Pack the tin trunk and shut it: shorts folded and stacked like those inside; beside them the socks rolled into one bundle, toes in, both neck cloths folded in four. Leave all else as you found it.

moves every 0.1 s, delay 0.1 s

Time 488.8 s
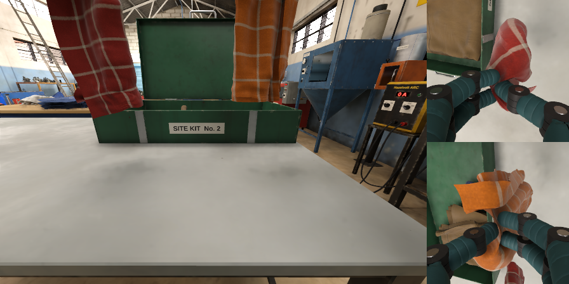C520 R524453331500595531500531405000t500493643i512508644m488508645e588426288 L444453329500595531500531405000t500506643i512494645m488493646e387430274 E500520

B506493500
B506493500
B506493500
B506492500
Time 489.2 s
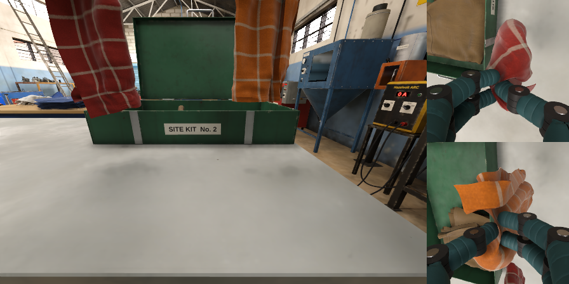C520 R524453331500595531500531405000t500493643i512508644m488508645e588426287 L444453329500595531500531405000t500506643i512494645m488493646e387430274 E500520

B506492500
B506492500
B507492500
B507492500
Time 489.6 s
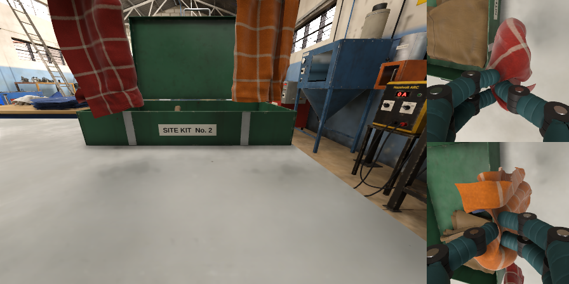C520 R524453331500595531500531405000t500493643i512508644m488508645e588426288 L444453329500595531500531405000t500506643i512494645m488493646e387430274 E500520

B507492500
B507491500
B507491500
B507492500
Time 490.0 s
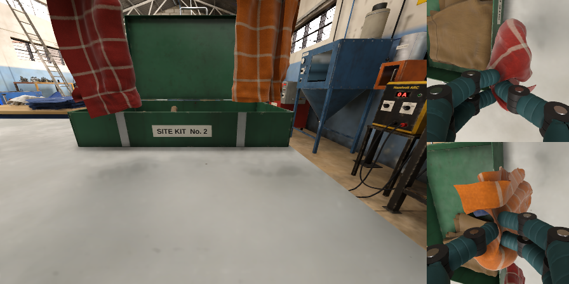C520 R524453331500595531500531405000t500493643i512508644m488508645e588426287 L443453329500595531500531405000t500506643i512494645m488493646e387430274 E500520

B506493500
B506493500
B506493500
B505493500
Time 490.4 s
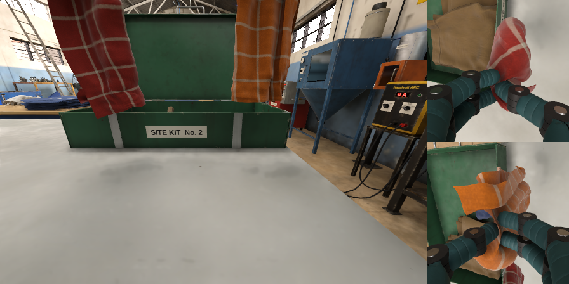C520 R524453331500595531500531405000t500493643i512508644m488508645e588426288 L443453329500595531500531405000t500506643i512494645m488493646e387430274 E500520

B505493500
B505494500
B504495500
B503496500
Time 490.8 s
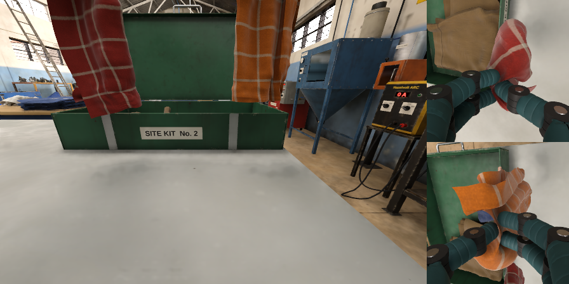C520 R524453331500595531500531405000t500493643i512508644m488508645e588426288 L444453329500595531500531405000t500506643i512494645m488493646e387430274 E500520

B503496500
B503497500
B502497500
B502498500
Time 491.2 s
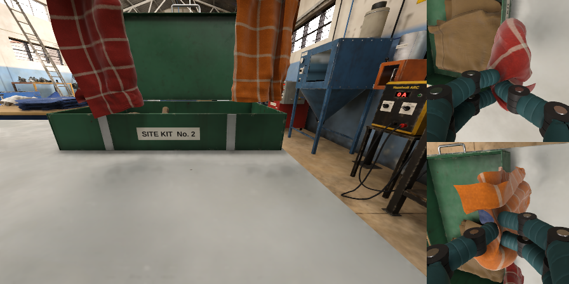C520 R524453331500595531500531405000t500493643i512508644m488508645e588426288 L444453329500595531500531405000t500506643i512494645m488493646e387430274 E500520

hold
hold
hold
hold
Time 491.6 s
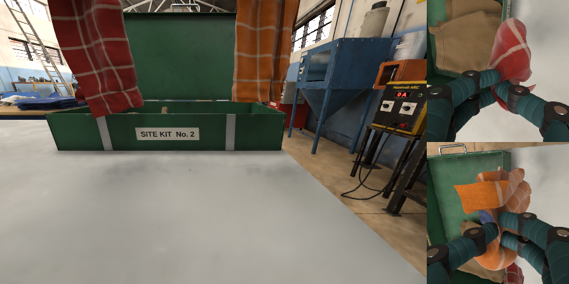C520 R524453331500595531500531405000t500493643i512508644m488508645e589426288 L443453329500595531500531405000t500506643i512494645m488493646e387430274 E500520

hold
hold
hold
hold
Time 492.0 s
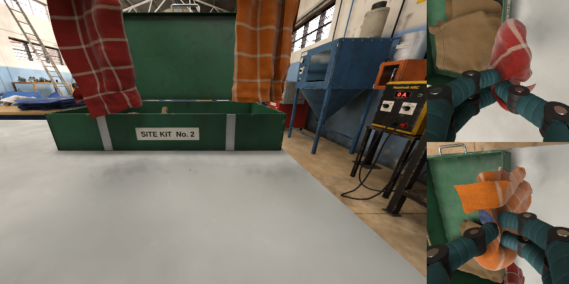C520 R524453331500595531500531405000t500493643i512508644m488508645e589426288 L444453329500595531500531405000t500506643i512494645m488493646e387430274 E500520

hold
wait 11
R500500501
R500500506501500500500
R501501512
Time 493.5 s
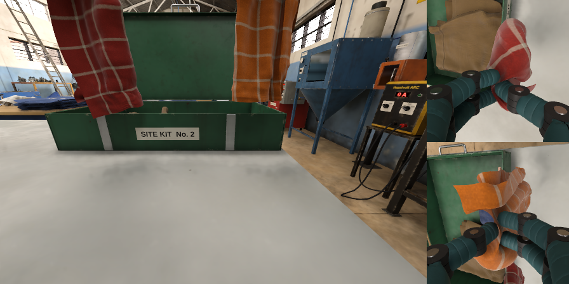C520 R524453331500595531500531405000t500493643i512508644m488508645e588426288 L444453329500595531500531405000t500506643i512494645m488493646e387430274 E500520

R502502519502500500500
R502502524503500500500
R501501527504500500500i500494498
R501501528503500500500
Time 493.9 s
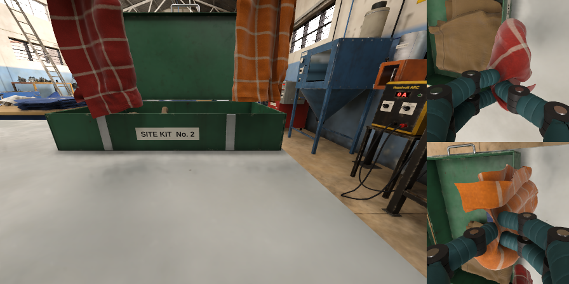C520 R524454338500594533501533406000t500493643i512508644m488508645e587427289 L444453329500595531500531405000t500506643i512494645m488493646e387430274 E500520

R502502528503500500500t500508497
R502502527504500500500
R502502527504500500500m500493498e492501504
R501502527503500500500m500493497e492501503
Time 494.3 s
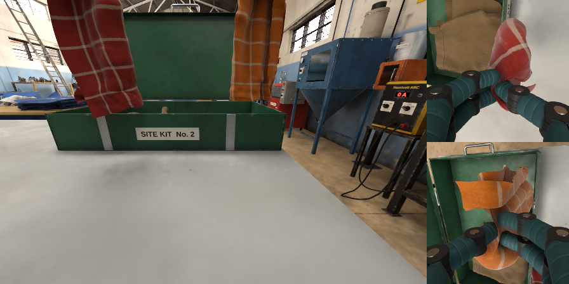C520 R525454351500593538501538407000t500493643i512508645m488508645e584429292 L444453329500595531500531405000t500506643i512494645m488493646e387430274 E500520

R501503527504500500500
R501506526504500500500m500492497
R501507526504500500500
R500508526504500500500i500493498
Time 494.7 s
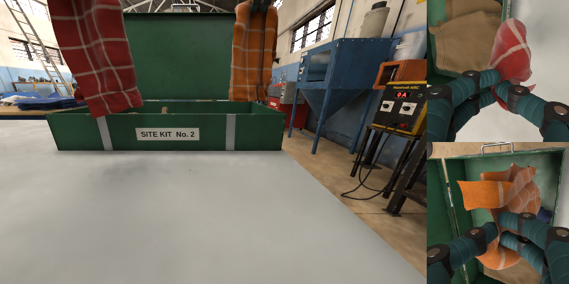C520 R526456362500591542501542409000t500493643i512508645m488508645e580430294 L444453329500595531500531405000t500506643i512494645m488493646e387430274 E500520

R500508526504500500500t500509496
R501508526504500500500
R501510524504501500500
R500513520503500500500
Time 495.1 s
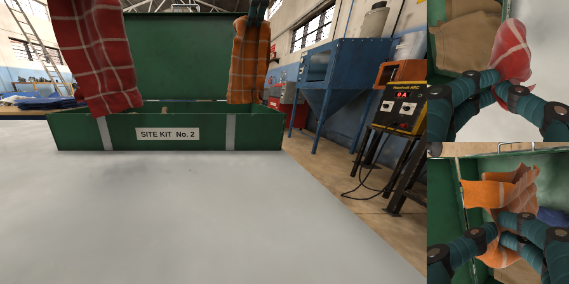C520 R526459374500588547501547412000t500493644i512507645m488508646e575434296 L444453329500595531500531405000t500506643i512494645m488493646e387430274 E500520

R500517517
R500520513499500500500
R500523508497500500500
R500525505497500500500e499510503
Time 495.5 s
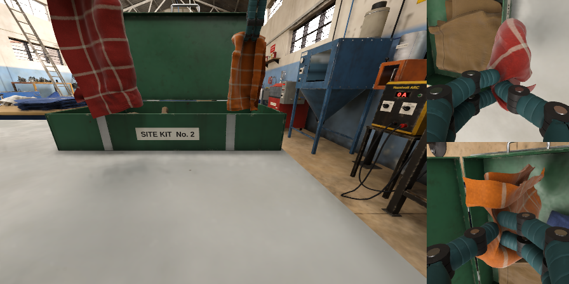C520 R526466381500588548501548412000t500493644i512507645m488508646e572438299 L444453329500595531500531405000t500506643i512494645m488493646e387430274 E500520

R500528504497500500500e499508503
R500526504497500500500e499511503
R500521504e497511505
R500515503498500501500e499507502
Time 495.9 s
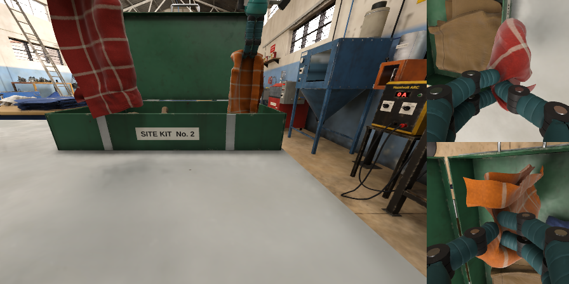C520 R526478383500590544501544410000t500493644i512507645m488508646e571442301 L443453329500595531500531405000t500506643i512494645m488493646e387430274 E500520

R500509501
hold
hold
hold
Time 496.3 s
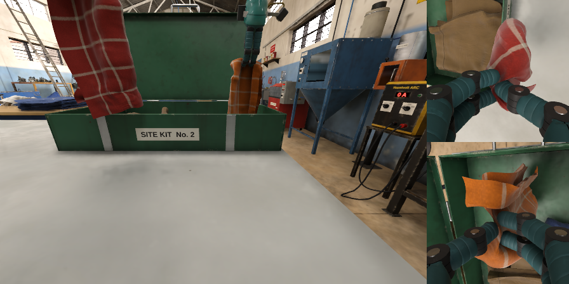C520 R526482384499591542500542409000t500493644i512507645m488508646e571444301 L444453329500595531500531405000t500506643i512494645m488493646e387430274 E500520

hold
hold
hold
hold
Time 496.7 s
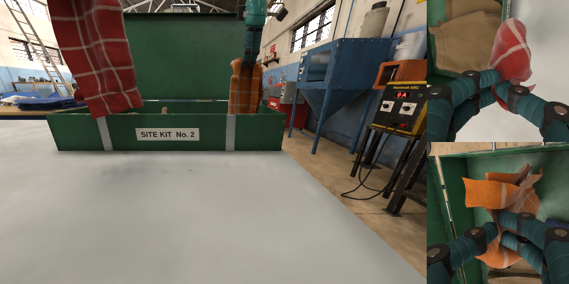C520 R526482384499591542500542409000t500493644i512507645m488508646e571444301 L444453329500595531500531405000t500506643i512494645m488493646e387430274 E500520

hold
R500501504501500499500
R501502509502500499500
R501503515503500500500
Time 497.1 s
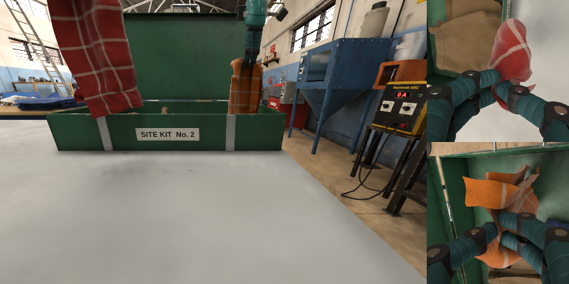C520 R526482385500590543501543410000t500493644i512507645m488508646e570444301 L444453329500595531500531405000t500506643i512494645m488493646e387430274 E500520

R501504517503500500500
R500508510501500500500
R500512500498500500500
R501515493496500500500
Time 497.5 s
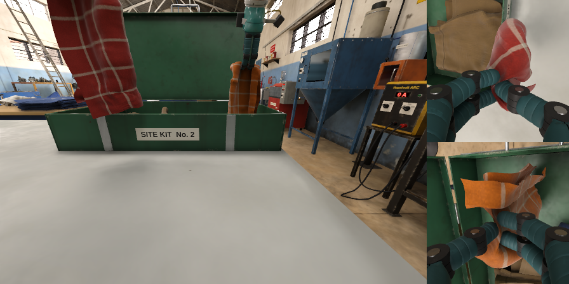C520 R526484390500589545501545411000t500493644i512507645m488508646e567446302 L443453329500595531500531405000t500506643i512494645m488493646e387430274 E500520

R500516488495500500500
R500516486494500500500
R500514485494500500500
R500515485493500500500
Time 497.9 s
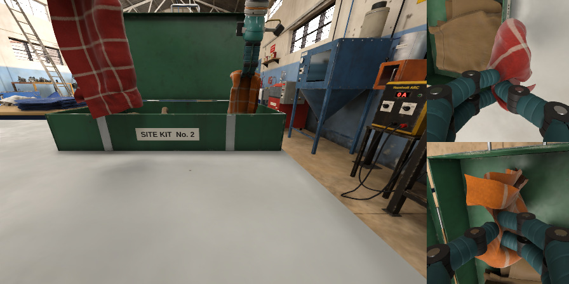C520 R526491386500592539501539408000t500493644i512507645m488508646e569449302 L444453329500595531500531405000t500506643i512494645m488493646e387430274 E500520

R500515484493500500500
R500515485493500500500
R500515485493500500500
R500515485493500500500
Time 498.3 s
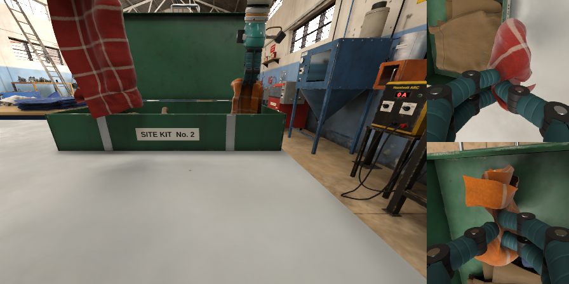C520 R526498379500596530501530404000t500493644i512507645m488508646e571452303 L444453329500595531500531405000t500506643i512494645m488493646e387430274 E500520

R500515485493500500500
R500515485493500500500
R500515485493500500500e503503500
R500515485492500500500
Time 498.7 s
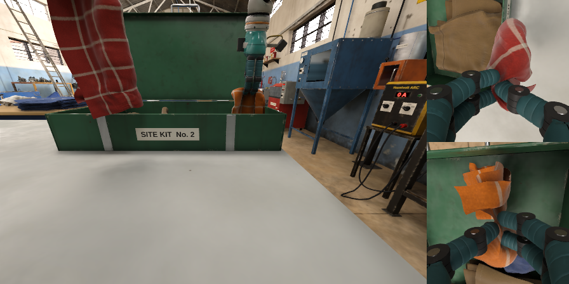C520 R526504372500598520501520402000t500493644i512507645m488508646e573455303 L443453329500595531500531405000t500506643i512494645m488493646e387430274 E500520

R500515485492500500500
R500515485492500500500
R500515485493500500500
R500515485493500500500
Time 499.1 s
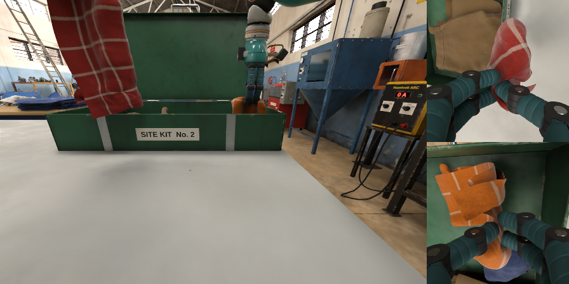C520 R526511365500600508500508400000t500493644i512508645m488508646e574457303 L444453329500595531500531405000t500506643i512494645m488493646e387430274 E500520

R500515486493500500500
R500512489494500500500
R500508492495500500500
R500504496
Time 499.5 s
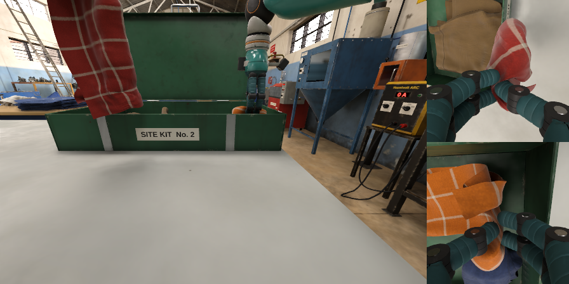C520 R526517359500600499500499400000t500493644i512508646m488508646e575460303 L444453329500595531500531405000t500506643i512494645m488493646e387430274 E500520

hold
hold
hold
R500502503501500500500
R500503507502500500500
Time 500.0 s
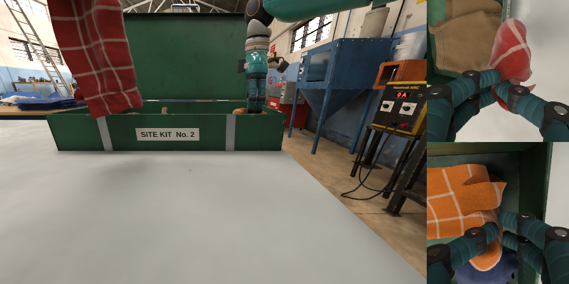C520 R526518358500600497500497400000t500493644i512508646m488508646e575461303 L444453329500595531500531405000t500506643i512494645m488493646e387430274 E500520

R499505511504500500500
R499506514505500500500
R500507515505500500500
R500507516505500500500
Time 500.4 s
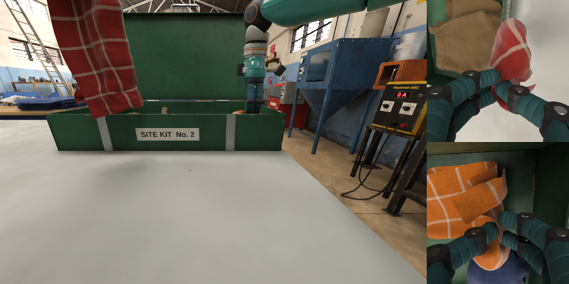C520 R526520363500600502500502400000t500493644i512508646m488508646e573462303 L444453329500595531500531405000t500506643i512494645m488493646e387430274 E500520

R499507515505500500500
R499508515505500500500
R500509515505500500500
R500509514505500500500
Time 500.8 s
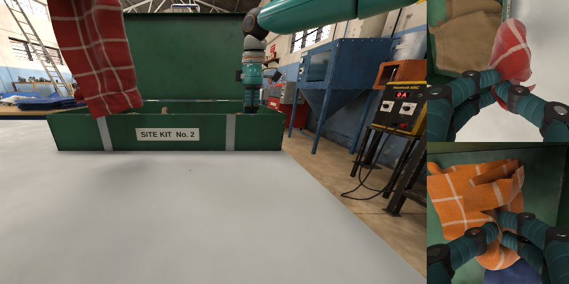C520 R526524370500600509501509400000t500493644i512508646m488508646e570464304 L444453329500595531500531405000t500506643i512494645m488493646e387430274 E500520

R500509514505500500500
R500510514505500500500
R499511514505500500500
R499511514505500500500
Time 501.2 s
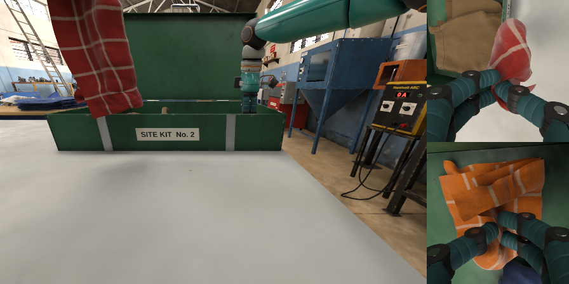C520 R526528376500599516501516401000t500493644i512508646m488508646e567467304 L444453329500595531500531405000t500506643i512494645m488493646e387430274 E500520

R499510513505500500500
R500511513505500500500e495503500
R500512512504500500500
R499512511503500500500
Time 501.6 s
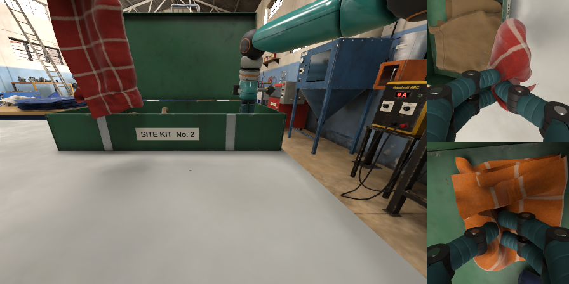C520 R526532382500597523501523403000t500493644i512508646m488508646e564469305 L443453329500595531500531405000t500506643i512494645m488493646e387430274 E500520

R499510509503500500500
R500508506
R500504503
hold
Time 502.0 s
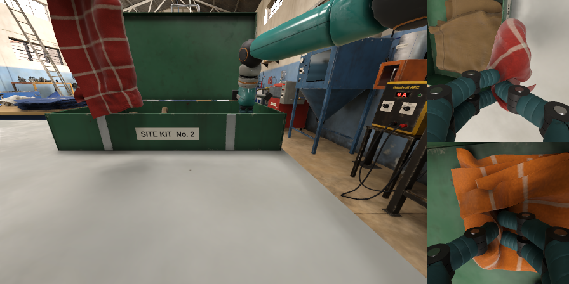C520 R525536386500597526501526403000t500493644i512508645m488508646e561471305 L444453329500595531500531405000t500506643i512494645m488493646e387430274 E500520

Ri500493497
hold
R500501500t500508496i500494497m500493497
R500501501t500506498i500496498m500494498
R500502502501500501500t500505498m500495498
R500502503t500502499i500498499m500497499
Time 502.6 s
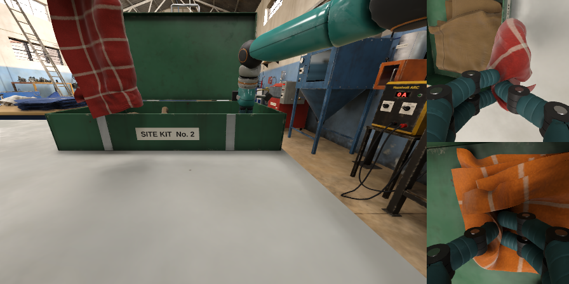C520 R525536386500596526501526404000t500493644i512508645m488508646e560472305 L444453329500595531500531405000t500506643i512494645m488493646e387430274 E500520

R500503503501500500500t500496501i500503501m500502500
R499501503t500492501i500507501m500506500
R499500503501500500500
R500499503t500491501i500508501m500508501
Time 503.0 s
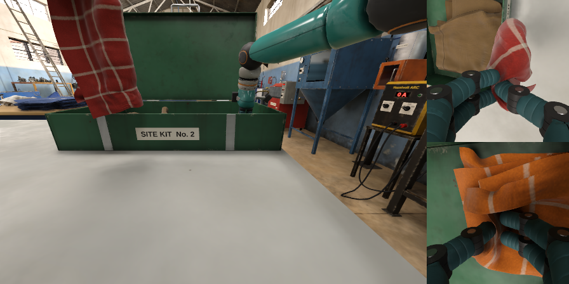C520 R525537387500596528501528404007t500488645i512512646m488511646e559472305 L443453329500595531500531405000t500506643i512494645m488493646e387430274 E500520

R500499503501500500500t500495501i500505501m500505501
R500499503t500494500i500506500m500507500
R500498503
R500495502501501500500t500496500i500505500m500505500
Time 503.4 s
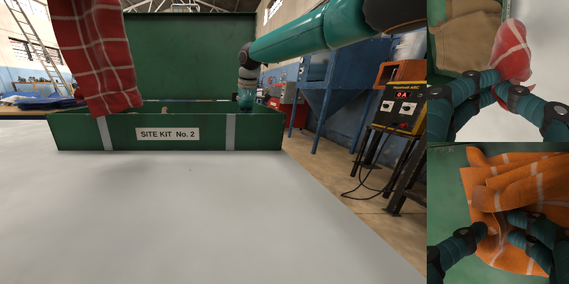C520 R525537389499596529501529404021t500480645i512518647m488518646e558472305 L444453329500595531500531405000t500506643i512494645m488493646e387430274 E500520

R499492502t500497500
R499487501501500500500
R498484500
R498482499501500500500m500501500
